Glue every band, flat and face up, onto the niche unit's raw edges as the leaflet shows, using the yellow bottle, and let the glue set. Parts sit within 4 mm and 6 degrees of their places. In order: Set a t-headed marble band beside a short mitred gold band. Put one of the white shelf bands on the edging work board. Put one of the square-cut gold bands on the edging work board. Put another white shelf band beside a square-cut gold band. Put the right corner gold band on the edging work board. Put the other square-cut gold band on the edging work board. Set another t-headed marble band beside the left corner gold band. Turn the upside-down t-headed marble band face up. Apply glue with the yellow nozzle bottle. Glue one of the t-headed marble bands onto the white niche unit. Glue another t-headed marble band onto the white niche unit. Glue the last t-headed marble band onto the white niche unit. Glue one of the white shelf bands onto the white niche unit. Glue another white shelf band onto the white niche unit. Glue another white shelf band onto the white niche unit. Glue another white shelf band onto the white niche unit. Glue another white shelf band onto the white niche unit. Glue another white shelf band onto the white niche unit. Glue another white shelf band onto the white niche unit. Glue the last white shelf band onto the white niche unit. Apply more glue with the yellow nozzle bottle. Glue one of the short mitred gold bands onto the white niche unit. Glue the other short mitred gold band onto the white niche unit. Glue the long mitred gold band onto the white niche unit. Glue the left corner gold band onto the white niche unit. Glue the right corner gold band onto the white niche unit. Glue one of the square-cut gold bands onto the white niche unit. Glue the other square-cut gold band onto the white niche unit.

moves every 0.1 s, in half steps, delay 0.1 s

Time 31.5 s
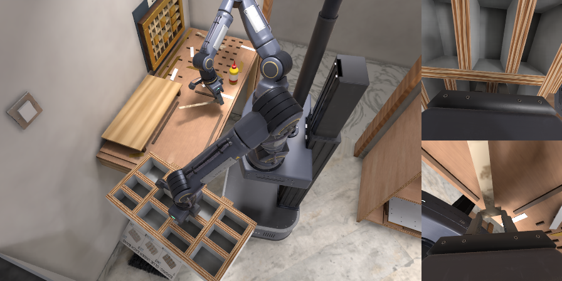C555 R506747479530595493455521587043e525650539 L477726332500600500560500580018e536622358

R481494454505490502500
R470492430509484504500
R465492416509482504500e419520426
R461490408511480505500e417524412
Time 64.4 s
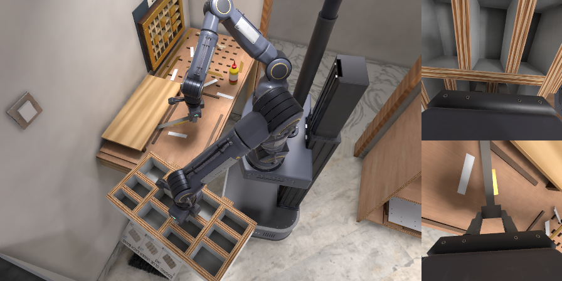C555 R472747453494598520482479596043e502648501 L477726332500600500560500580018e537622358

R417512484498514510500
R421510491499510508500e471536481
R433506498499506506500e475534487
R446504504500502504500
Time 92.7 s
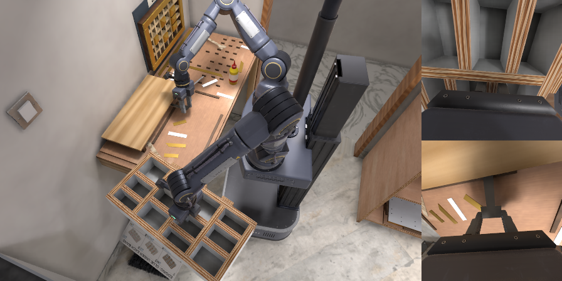C555 R465749467505596474550520584043e513652530 L477726332500600500560500580018e537622358

R446502489499526502500e473516481
R472500494499516502500e486510492
hold
hold
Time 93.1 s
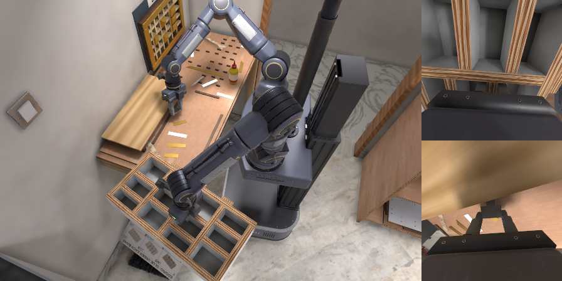C555 R455750465500596473562521575043e508655525 L477726332500600500560500580018e537622358

R503498503
hold
R504506502
R504512502
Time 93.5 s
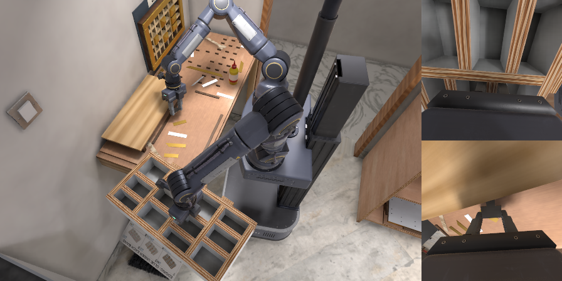C555 R456750465500596473562521575043e508655525 L477726332500600500560500580018e537622358

R502514501
R503510503
R509506515
R517502530
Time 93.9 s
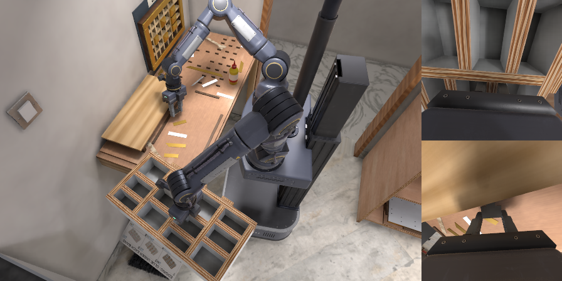C555 R456753466499597474562521576043e507655526 L477726332500600500560500580018e537622358

R533502543499492497500
R549500553499484497500
R553500557498476499500
R552500561498472499500e538504546
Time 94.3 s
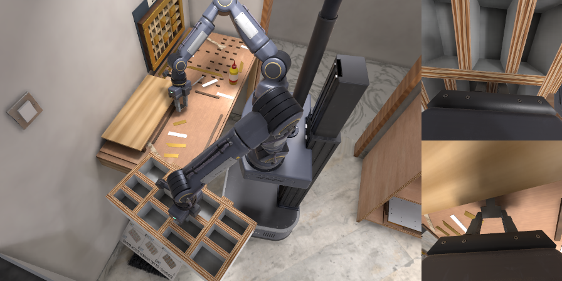C555 R463753475502596474556521580043e512654530 L477726332500600500560500580018e537622358

R546500563501472498500e537506543
R544500557501474498500
R540500533499484497500
R537500506
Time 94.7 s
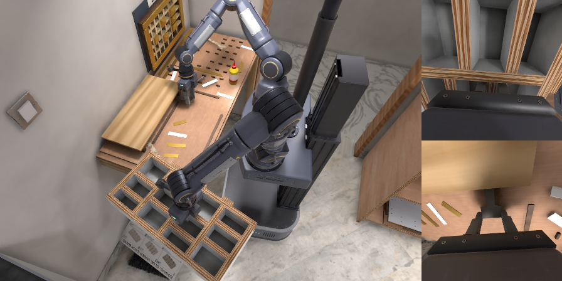C555 R472753486507597475539521590043e521654539 L477726332500600500560500580018e537622358

R538498489500500496500
R541496483498502495500
R542494484498500495500
R544494485498500495500
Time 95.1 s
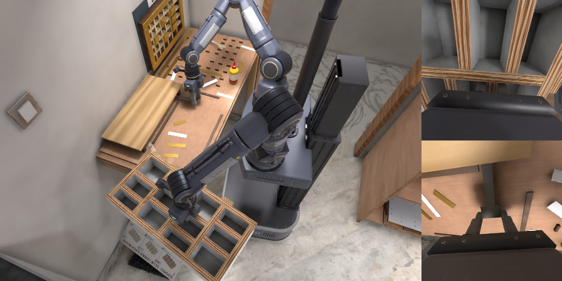C555 R481753483509596474539520590043e525650539 L477726332500600500560500580018e537622358

R542494484498500495500
R544492485496500494500
R542492486496500494500
R543492487496500494500e509496504
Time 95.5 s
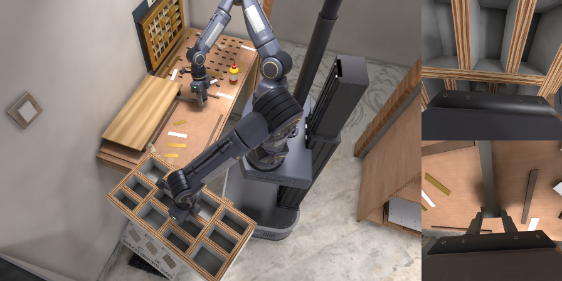C555 R489751480511596473540520589043e528647538 L477726332500600500560500580018e537622358

R543492487496498494500e509496504
R545492492498494495500e511496505
R551494503498486495500e516496507
R555496514498480495500e522496510
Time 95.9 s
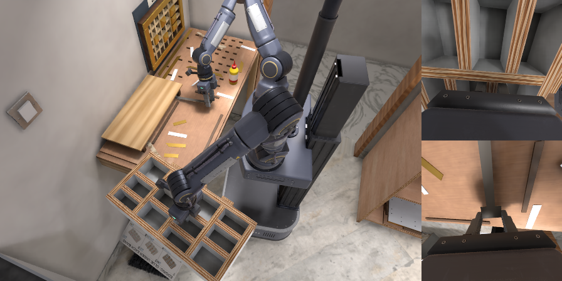C555 R497750478515595473537520591043e530646539 L477726332500600500560500580018e537622358

R552498510499482497500e520494505
R548500500499488497500
R542500490
R542502490499498497500
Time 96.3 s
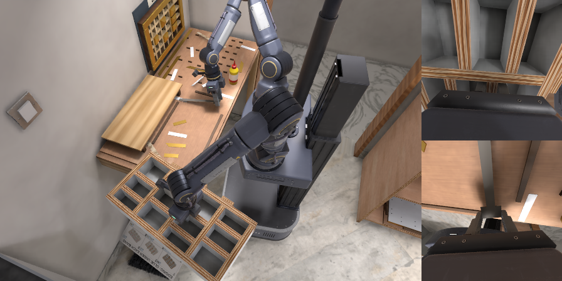C555 R508750478519595474527520594043e535643539 L478726332500600500560500580018e537622358

R537502510499488497500
R533500535499476497500
R525500546499470497500
R523500550501468498500
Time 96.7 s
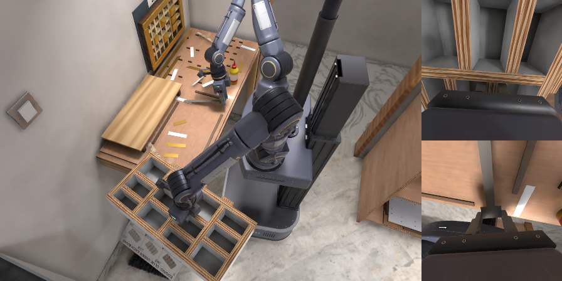C555 R514750482522595476517521596043e538642540 L477726332500600500560500580018e537622358

R519502550501470498500
R517502549501470498500e519508517
R518500548501470498500
R516500547501470498500
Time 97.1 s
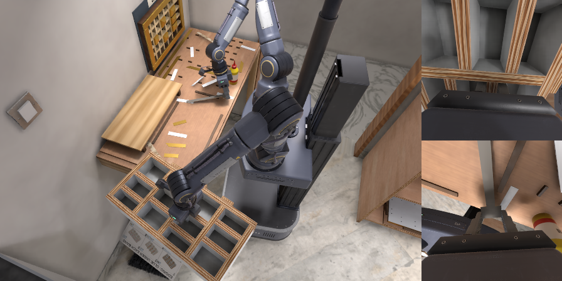C555 R518750493527595483492520598043e545643544 L478726332500600500560500580018e537622358

R514500546501470498500
R512500541501472498500
R510496526501482498500
R506492511
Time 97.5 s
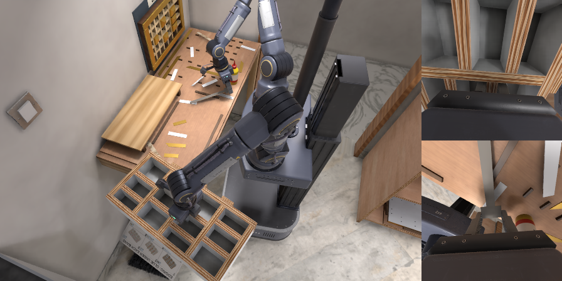C555 R520750501530595488474520594043e548642544 L477726332500600500560500580018e537622358

R503486503
R502484501
hold
R502496501
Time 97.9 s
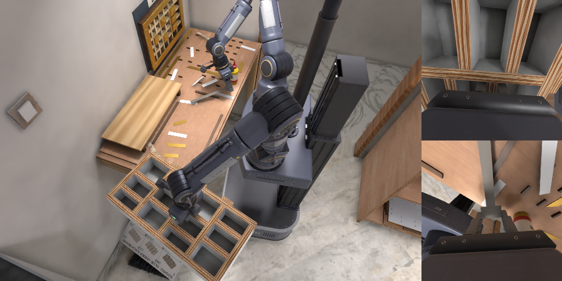C555 R520748501531594488474520594043e549641543 L477726332500600500560500580018e537622358

hold
hold
R503480503
R500458511499498502500
R493442530501490503500
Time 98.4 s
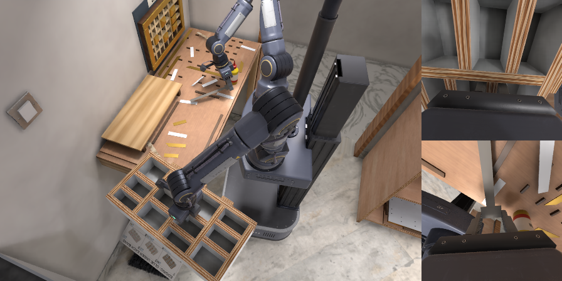C555 R520745502531594488474520594043e551640542 L477726332500600500560500580018e537622358

R487438553502480505500
R478450582504474506500e541480483
R473474598506472507500e523498502
R468490609505470509500e513510515
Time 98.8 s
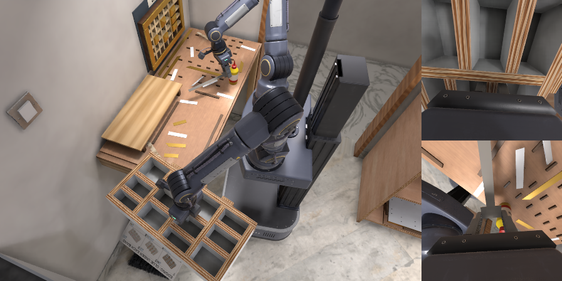C555 R515733517528596495457517589043e561633537 L478726332500600500560500580018e537622358

R467498608502470510500
R467500608502470510500
R468500609505470509500
R468500609505468509500
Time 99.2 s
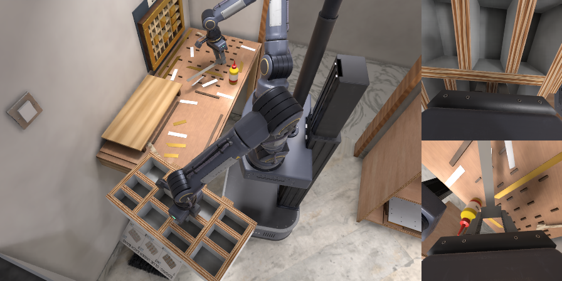C555 R509733537523597501440513579043e563635540 L477726332500600500560500580018e536622358

R467502608502468510500
R465502607500470511500e501534536
R464502609501470512500e501540538
R467504608502468510500
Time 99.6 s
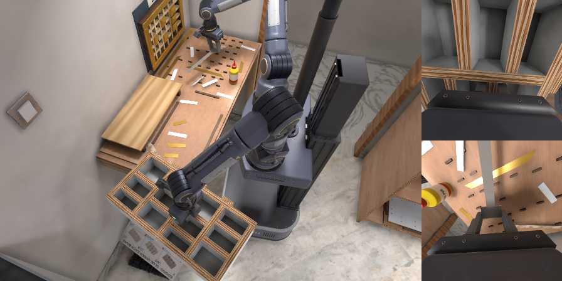C555 R501733559515599506424508564043e563641546 L477726332500600500560500580018e536622358

R466510603500468509500
R469530593500470511500
R472554582500472511500
R482576555499478506500
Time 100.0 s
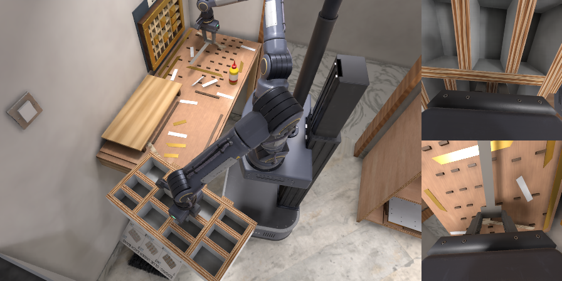C555 R494739582506599509410502543043e561653556 L477726332500600500560500580018e537622358

R490586531500484504500e488560536
R495574511
R501554503
R501534498
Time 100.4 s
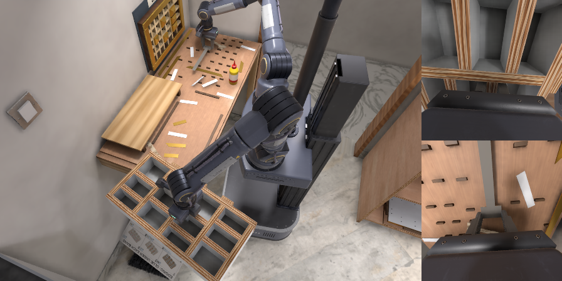C555 R492753586503600509407500537043e559662561 L477726332500600500560500580018e537622358

R501520498
R501510498
R503506499500500500510
R504502500500500500509
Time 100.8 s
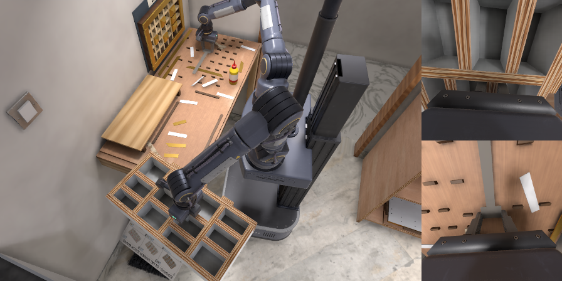C555 R492758586503600509407500537043e558664562 L478726332500600500560500580018e537622358

hold
hold
R502500501
hold
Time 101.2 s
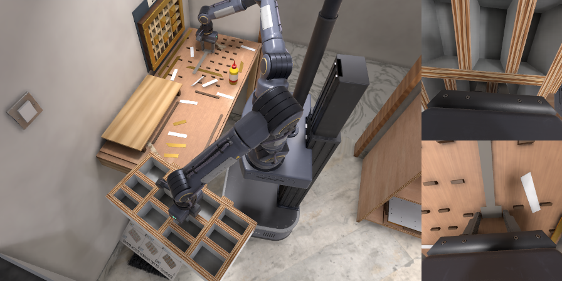C555 R492758586503600509407500537052e558665562 L478726332500600500560500580018e537622358

hold
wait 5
R502494501 L502482501
R503482499e502486501 L502470501e504482502
R503464499e501468503 L500452500e504464502
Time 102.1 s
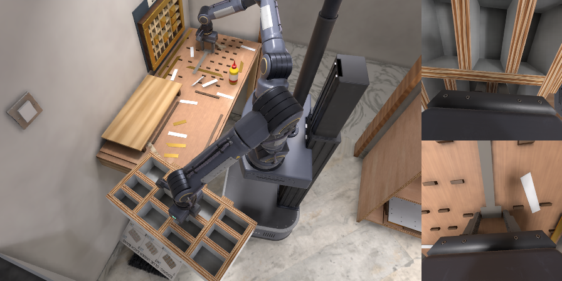C555 R492758586504600509407500537052e558664562 L478726332500600500560500580018e537622358

R502450501e500454500 L500438500e506452501
R502446501e499450497 L502432501e511452500
R502444501e499450497 L502430501e513452501
R502452501e498456499 L502438501e509454500
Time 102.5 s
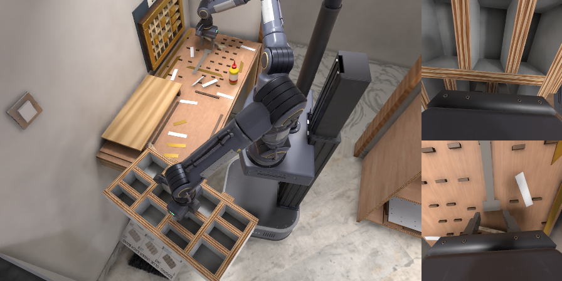C555 R492747586503600509407500537052e558653562 L477715332500600500560500580018e537611358

R502464501e497462503 L502452501e501456498
R502480501e497478503 L502470501e492472499
Re499494502 Le495492498
hold
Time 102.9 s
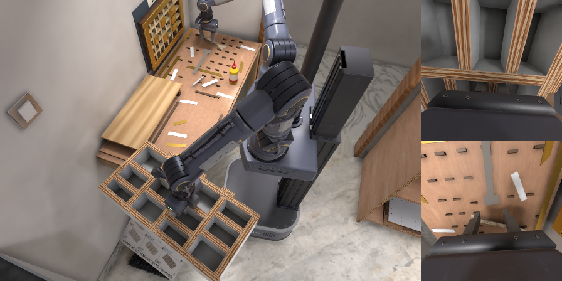C555 R492741586504600509407500537052e558648562 L477709332500600500560500580018e536604358

hold
hold
R498478484499504502500
R493460466499510502479
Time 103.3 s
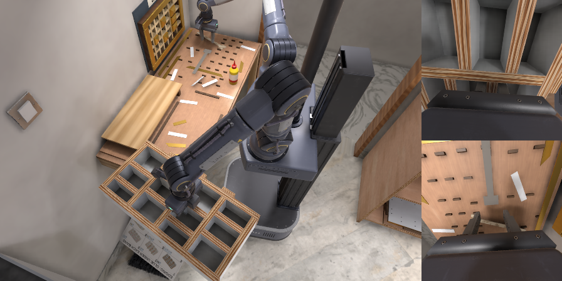C555 R492740585504600509407500537052e558647562 L478709332500600500560500580018e536605358

R487460437497522501500
R484474414497534501500
R480486403497538501500
R478494398497540501500e471482482
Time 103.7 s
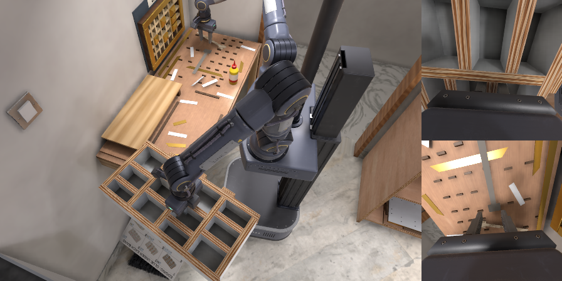C555 R489734574504600508414499550035e557641558 L478709332500600500560500580018e536605358

R478498398497540501500e469490486
R480498399497540503500
R479498401497540503500
R478500398497542503500
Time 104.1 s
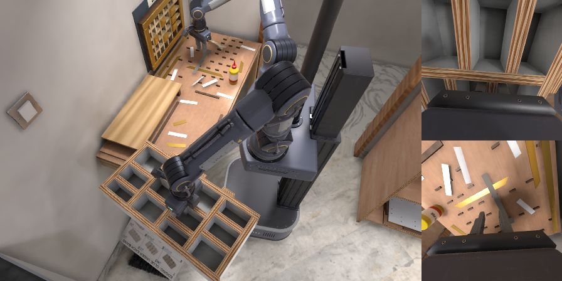C555 R484733549504600505434499575031e548636554 L478709332500600500560500580018e536605358

R477498400497540503500
R478498402497540501500e455498482
R477498400497540503500e452500480
R479500401498540504500e449500477
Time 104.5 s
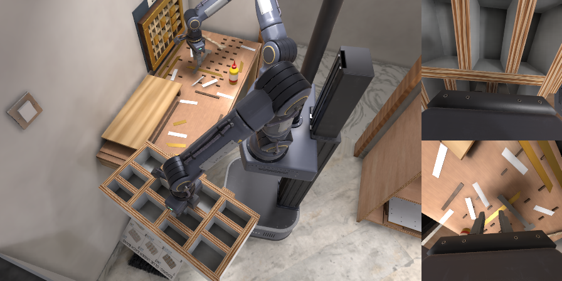C555 R479733531504600502456500590031e541635550 L478709332500600500560500580018e536605358

R479498401498540504500e447498472
R478498402498540504500e445500466
R478502402498540504500e442504463
R480512403499540502500
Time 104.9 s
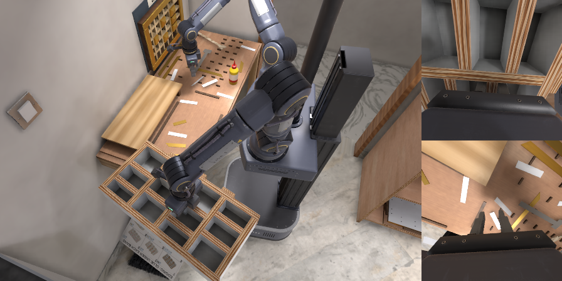C555 R473733509502600501483500599031e530634544 L478709332500600500560500580018e536605358

R481532415499540502500
R485552432498538504500
R491560456498528504500
R497552481499516502500
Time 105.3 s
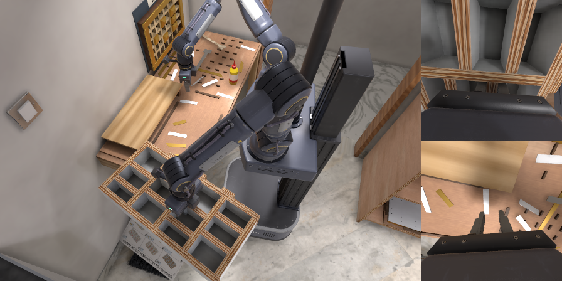C555 R469742490500600500514500599031e514639534 L477709332500600500560500580018e537605358

R500530496
R502510501
hold
hold
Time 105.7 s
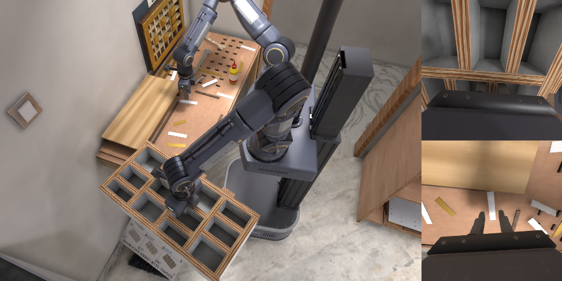C555 R468747488500600500519500598031e511641533 L478709332500600500560500580018e537605358

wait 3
R503498503
hold
hold
L501486503
R501504503
R501524503e487522505
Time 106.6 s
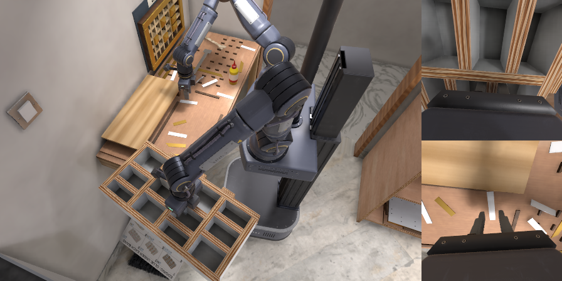C555 R468747488500600500519500598031e512641534 L477709332500600500560500580018e537605358

R501544503
R502550501
R502542501
R504528502
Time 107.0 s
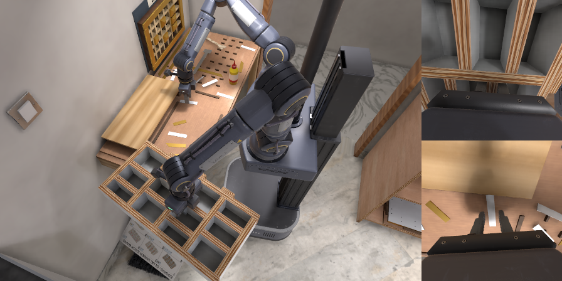C555 R468756488500600500519500598031e508646534 L477709332500600500560500580018e536605358

R504516502
hold
hold
hold
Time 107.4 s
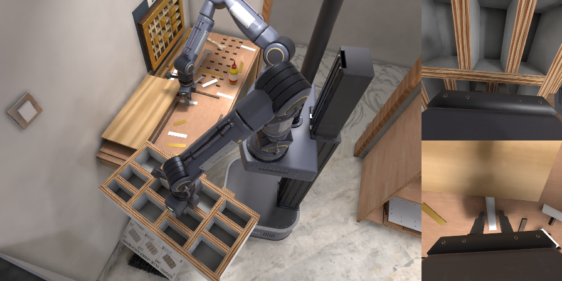C555 R468759488500600500519500598031e506648533 L477709332500600500560500580018e536605358

R501500503500502500482
hold
hold
hold
